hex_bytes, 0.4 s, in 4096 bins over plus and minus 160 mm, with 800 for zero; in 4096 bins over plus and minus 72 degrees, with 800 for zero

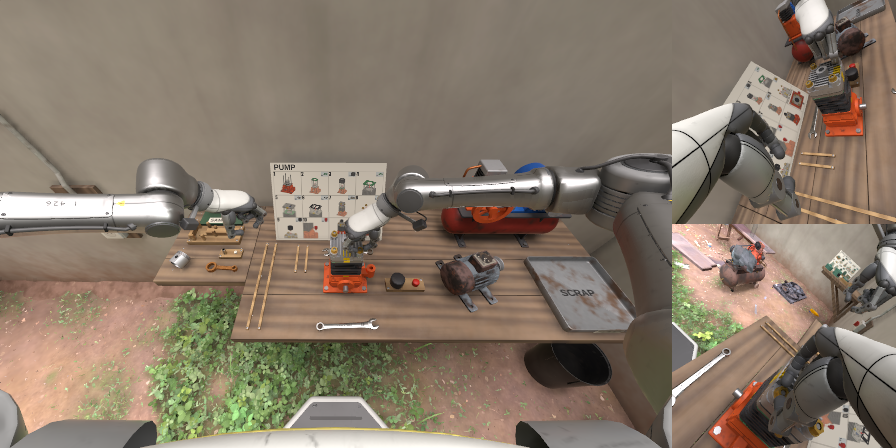R 68 562 395, 0 100 0, -98 0 -19, 5, tips 17 36 123, 19 65 123, 7 48 68, -12 47 60. L -234 502 415, 0 100 0, -79 0 -61, 13, tips 16 -30 122, 18 -72 123, 7 -47 80, -11 -43 71. Base. Head 0 49. Camera 781, 0 75 66, 100 0 0

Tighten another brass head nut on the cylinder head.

7FB80D8147F88075EAE447EF7D87FD7F48248107F37F588D8047D287F7F4803806800800800DDD800800800800800800800800800800800800800800800800800
